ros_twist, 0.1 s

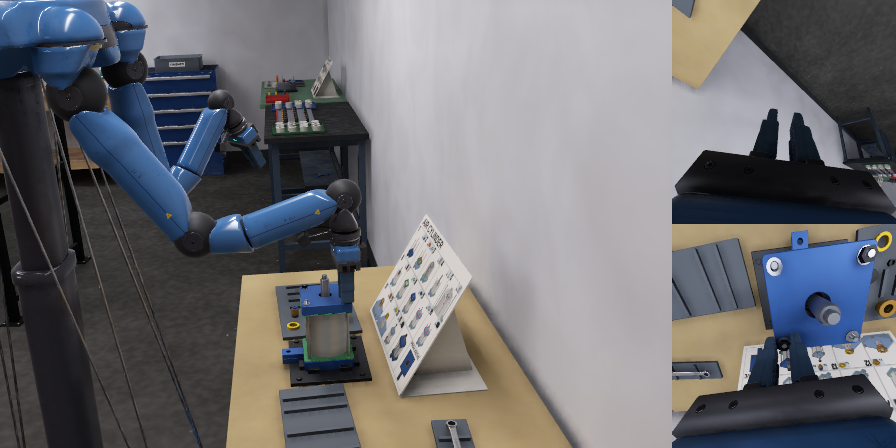R 594 -214 188, 0 0 -100, -10 99 0, 19. L 383 469 331, 39 33 -86, -64 77 0, 19. Base. Camera 504 -1656 843, 5 95 -32, 100 -6 -3

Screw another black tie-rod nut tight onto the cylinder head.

right_twist: {linear: {x: -0.003, y: 0.002, z: 0.003}, angular: {x: 0.00, y: 0.00, z: 1.99}}
right_gripper: {position: 0.019}
left_twist: {linear: {x: 0.000, y: 0.000, z: 0.000}, angular: {x: 0.00, y: 0.00, z: 0.00}}
left_gripper: {position: 0.019}
cmd_vel: {linear: {x: 0.000, y: 0.000}, angular: {z: 0.00}}
